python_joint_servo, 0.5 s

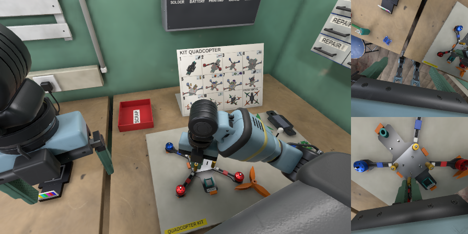R joints 56 38 -40 121 56 -115 96, 402 -221 881, 0 0 -100, -65 -76 0, 11. L joints 109 22 -65 119 -80 112 -82, 360 68 1096, 0 0 -100, 0 -100 0, 110. Torso joints 450. Base. Head -25 43. Camera 163 -35 1370, 66 -31 -68, -42 -91 0
right.servo_j([0.970, 0.668, -0.694, 2.112, 0.985, -2.011, 1.681])
right.gripper.move(0.011)
left.servo_j([1.900, 0.388, -1.142, 2.069, -1.403, 1.951, -1.436])
left.gripper.move(0.110)
torso.move(0.450)
base.move(0.000, 0.000, 0.000)
head.move(-0.435, 0.752)

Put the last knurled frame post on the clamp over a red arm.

right.servo_j([0.975, 0.675, -0.707, 2.113, 0.988, -1.999, 2.640])
right.gripper.move(0.026)
